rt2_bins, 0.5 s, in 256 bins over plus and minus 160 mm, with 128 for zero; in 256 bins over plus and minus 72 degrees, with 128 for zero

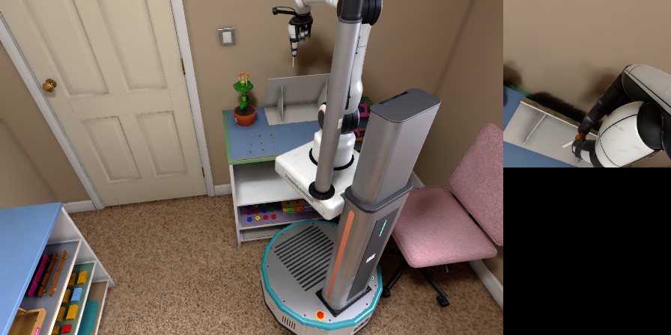R 554 -185 1199, -4 0 -100, 83 -55 -4, 0, tips 21 50 177, 23 79 179, 9 64 92, -15 60 82, -31 59 74. Base. Camera -574 730 1766, 64 -37 -67, -53 -85 -4

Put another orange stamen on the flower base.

0 198 192 121 128 127 167 255 128 128 128 128 128 128 128 128 128 128 128 128 128 128 128 128 128 128
